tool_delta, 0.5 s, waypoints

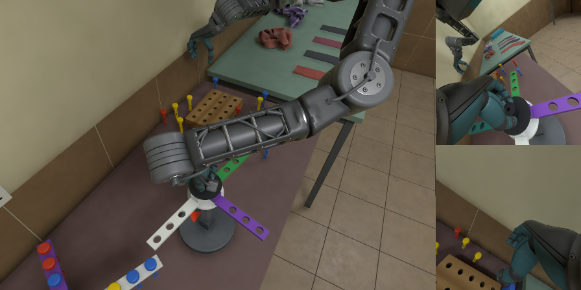R -56 549 962, 0 100 0, -88 0 48, 60, tips 15 9 124, 21 84 125, 4 84 125, -12 85 122. L -22 549 385, 0 100 1, -40 1 -92, 26, tips 15 -26 124, 24 -67 126, 6 -66 125, -10 -42 56. Base. Camera 797, 1 74 67, 100 -2 0

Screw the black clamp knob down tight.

R500500500500500500500t501500500i500500500m500500500r500500500 L500500499499500513485t500482495i499510497m500509497r500500500 B500500500
